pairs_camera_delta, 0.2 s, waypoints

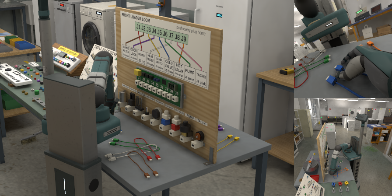R -197 181 2464, 54 63 -55, -80 20 -56, 18, tips 15 24 124, 16 70 125, 6 44 74. Base. Camera 995, -1 -94 -33

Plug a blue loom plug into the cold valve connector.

position x=+0 y=+0 z=+0 rotation rx=+0.0 ry=-0.1 rz=+0.0 grip=-4 thumb thumb_x=+0 thumb_y=+5 thumb_z=+0 index index_x=-1 index_y=-3 index_z=+0 middle middle_x=+0 middle_y=+0 middle_z=+0 | base forward=+0 left=+0 turn_left=+0.0
